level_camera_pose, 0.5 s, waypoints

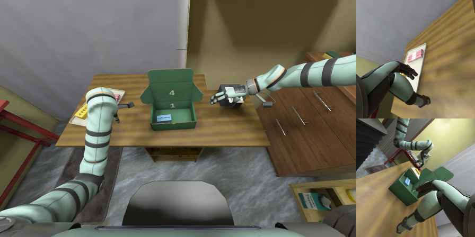R 200 422 345, -26 96 9, -97 -26 2, 81, tips 13 -10 103, 18 89 104, 3 89 105. L -293 456 304, -8 99 -6, 61 0 -79, 57, tips 13 -4 104, 18 -74 105, 3 -74 105. Base. Head 0 48. Camera 1317, 0 85 53, 100 0 0
R550606336474596509403474502081t500500500i500500500m500500500 L427614326492599494561500421057t500500500i500500500m500500500 B500500500 E500500

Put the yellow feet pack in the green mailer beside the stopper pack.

Ri500501500m500501500 L379621342496599491591500459057t499500500
